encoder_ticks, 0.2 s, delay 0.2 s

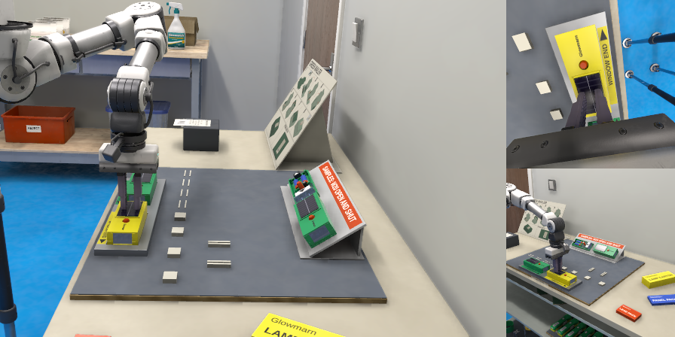R joints -45 107 97 141 85 72 -4, 519 -126 891, 0 0 -100, -100 0 0, 16. Torso joints 640. Base. Camera 696 -1171 1346, 6 94 -33, 100 -5 5
1534,3263,3154,3655,3013,2870,1997,16,640,0,0,2048

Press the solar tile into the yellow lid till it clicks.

1498,3270,2997,3642,2887,2965,2029,56,640,0,0,2048
